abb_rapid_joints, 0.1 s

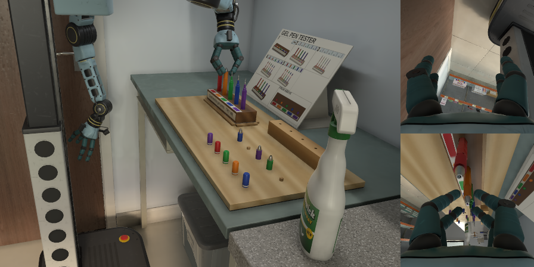R joints 76 10 -93 70 71 -103 71, 488 -93 1059, -6 -42 -91, 99 -15 0, 22, tips 19 -19 131, 19 19 131, -19 18 131, -19 -18 131. L joints -13 22 -51 45 -147 49 -46, -20 284 642, -51 8 -86, 27 -93 -25, 112, tips 19 66 131, 19 -66 131, -19 -66 131, -19 66 131. Torso joints 898. Base. Camera 15 -1149 1323, 32 86 -40, 94 -32 5
T_ROB_R: MoveAbsJ [76.0,9.5,-93.4,70.3,70.6,-103.5,70.8], vmax, fine, tool0;
T_ROB_R: g_MoveTo 21.5;
T_ROB_R: Set_thumb [18.6,-18.8,131.1];
T_ROB_R: Set_index [18.6,18.9,131.1];
T_ROB_R: Set_middle [-18.6,18.2,131.1];
T_ROB_R: Set_ring [-18.6,-18.2,130.8];
T_ROB_L: MoveAbsJ [-12.6,21.7,-50.7,44.7,-147.1,48.6,-45.7], vmax, fine, tool0;
T_ROB_L: g_MoveTo 111.7;
T_ROB_L: Set_thumb [18.6,66.1,131.1];
T_ROB_L: Set_index [18.6,-66.1,131.0];
T_ROB_L: Set_middle [-18.6,-66.1,131.0];
T_ROB_L: Set_ring [-18.6,66.1,131.0];
Set_torso [898.1];
Set_base [0.0,0.0,0.0];

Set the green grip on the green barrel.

T_ROB_R: MoveAbsJ [77.0,10.2,-92.7,71.8,71.3,-104.8,71.1], vmax, fine, tool0;
T_ROB_R: g_MoveTo 22.6;
T_ROB_R: Set_thumb [18.6,-19.1,131.5];
T_ROB_R: Set_index [18.6,19.9,131.1];
T_ROB_R: Set_middle [-18.6,20.2,131.1];
T_ROB_R: Set_ring [-18.6,-20.2,130.8];
Set_base [0.0,0.1,0.0];
